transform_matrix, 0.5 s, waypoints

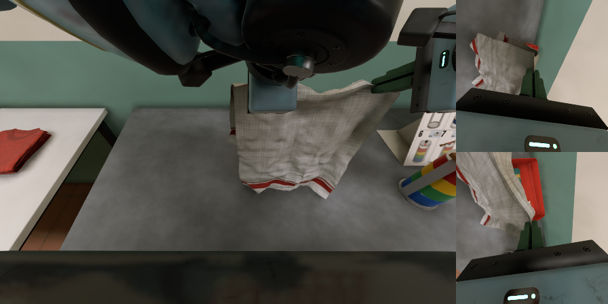R 435 -261 396, 70 0 -71, 71 1 70, 3. L 429 -45 401, 72 0 -70, 70 1 72, 2. Base. Head 0 52. Camera 158 3 562, 62 0 -79, 0 -100 0
right matrix: -0.006 0.713 0.702 0.435 1.000 0.010 -0.001 -0.261 -0.007 0.702 -0.713 0.396; gripper: 0.003
left matrix: -0.002 0.696 0.718 0.429 1.000 0.005 -0.002 -0.045 -0.005 0.718 -0.696 0.401; gripper: 0.002
base: 0.000 0.000 0.000
head: 0.002 0.906

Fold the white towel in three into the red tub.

right matrix: -0.007 0.714 0.700 0.437 1.000 0.008 0.001 -0.263 -0.005 0.700 -0.714 0.395; gripper: 0.006
left matrix: -0.004 0.698 0.716 0.431 1.000 0.005 0.001 -0.047 -0.003 0.716 -0.698 0.400; gripper: 0.000
base: 0.068 -0.069 -0.002
